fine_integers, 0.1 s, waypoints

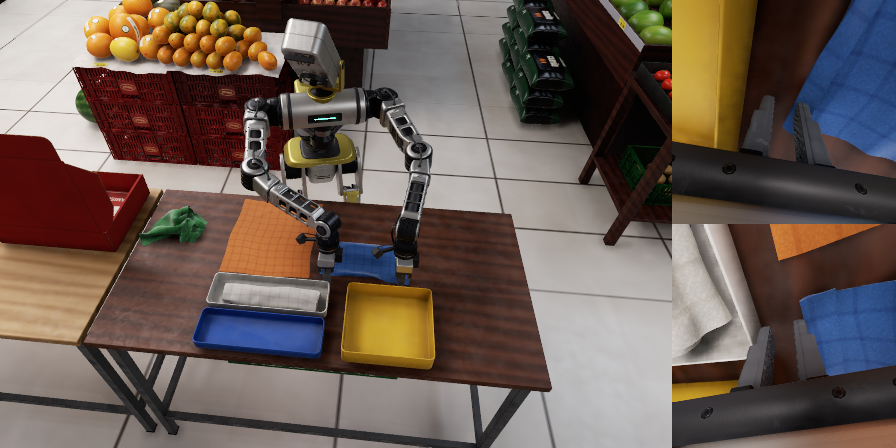R 584 -61 24, 13 -3 -99, -96 24 -14, 20. L 639 160 25, 13 -3 -99, -96 23 -13, 20. Base. Camera 1439 -166 1159, -68 11 -72, 15 99 0
58435,-6086,2418,-18807,24043,-1678,2019,63864,15976,2464,-18864,24005,-1580,2031,0,0,0

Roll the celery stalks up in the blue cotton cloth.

58435,-6086,5418,-18814,24062,-1684,2619,63864,15976,5464,-18889,24026,-1598,2031,-26,0,5
